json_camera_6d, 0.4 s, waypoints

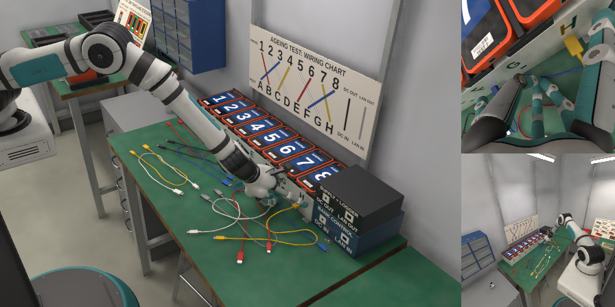R 134 128 1277, 51 46 73, -66 75 -2, 1, tips 0 -7 146, 107 -35 135, 7 6 148, -6 6 149, -106 -35 135. Base. Camera 861, -1 -82 -57
{"arm": {"position": [0.134, 0.128, 1.277], "rotation": [0.558, 0.464, -0.688, -0.656, 0.755, -0.023], "gripper": 0.001, "thumb": [0.000, -0.007, 0.146], "index": [0.107, -0.035, 0.135], "middle": [0.007, 0.006, 0.148], "ring": [-0.006, 0.006, 0.149], "little": [-0.106, -0.035, 0.135]}, "base": [0.000, 0.000, 0.000]}

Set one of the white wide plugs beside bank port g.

{"arm": {"position": [0.130, 0.123, 1.268], "rotation": [0.561, 0.462, -0.687, -0.651, 0.759, -0.022], "gripper": 0.008, "thumb": [0.000, -0.013, 0.147], "index": [0.113, -0.037, 0.129], "middle": [0.007, 0.010, 0.146], "ring": [-0.007, 0.011, 0.147], "little": [-0.112, -0.036, 0.130]}, "base": [0.000, 0.000, 0.000]}
